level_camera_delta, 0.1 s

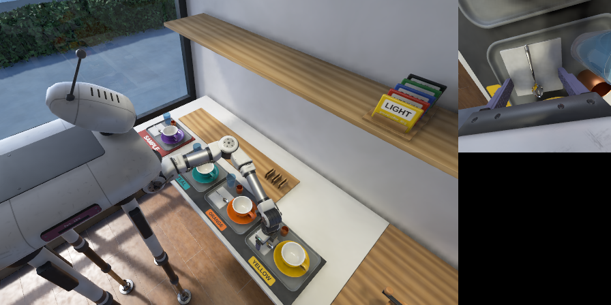R 180 1089 467, 0 100 0, 75 0 66, 91. Base. Camera 1123, 1 72 69, 100 -1 0

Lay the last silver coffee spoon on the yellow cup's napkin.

R499492499500500500500
